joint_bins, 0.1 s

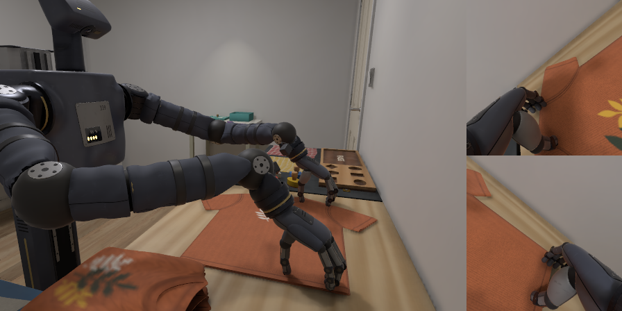R joints 71 28 -71 72 45 -65 46, 710 -160 16, 1 0 -100, 100 0 1, 60, tips 15 9 124, 21 84 126, 4 84 125, -12 85 122, -28 87 109. L joints 65 31 -60 72 43 -67 36, 711 212 16, 1 0 -100, -100 0 -1, 60, tips 15 -9 124, 21 -85 126, 4 -85 125, -12 -86 121, -28 -87 109. Torso joints 592. Base. Camera 715 -663 355, -28 93 -24, 96 29 1

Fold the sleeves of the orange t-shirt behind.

128 128 128 128 128 128 128 154 128 131 128 128 128 128 128 127 128 128 123 128 128 124 128 128 128 128 128 128 128 128 155 128 125 128 128 128 128 128 129 128 128 133 128 128 132 128 128 128 128 128
